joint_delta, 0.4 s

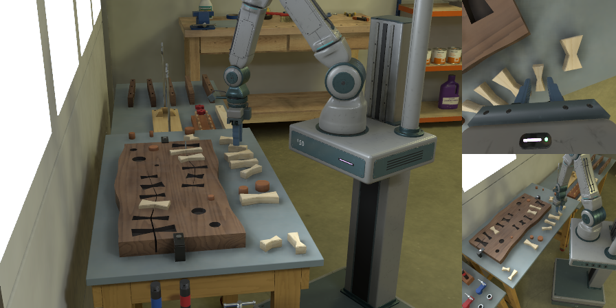R joints 52 30 -4 135 7 16 -13, 260 -284 43, -1 1 -100, -75 -67 0, 33. Torso joints 575. Base. Camera 1357 1238 723, -54 -76 -36, -82 58 0

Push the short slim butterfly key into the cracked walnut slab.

R506527507497504475497500 B500500500
